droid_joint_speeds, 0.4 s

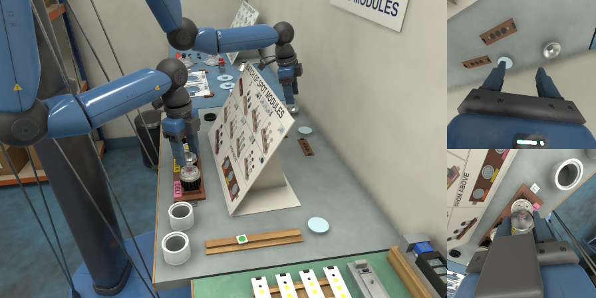R joints -46 -19 115 -4 -95 70, 263 -52 121, 7 -3 -100, -43 -90 0, 48. L joints 16 16 77 2 -80 -31, 563 343 117, 22 2 -98, 26 96 8, 64. Torso joints 835. Base. Camera 456 -735 605, -12 82 -56, 99 11 -4

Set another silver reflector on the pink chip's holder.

[0.00, 0.00, 0.00, 0.00, 0.01, 0.00, 0.53, 0.30, 0.42, -0.98, 0.00, 0.45, 0.66, 0.32, 0.000, 0.000, 0.000, 0.000]
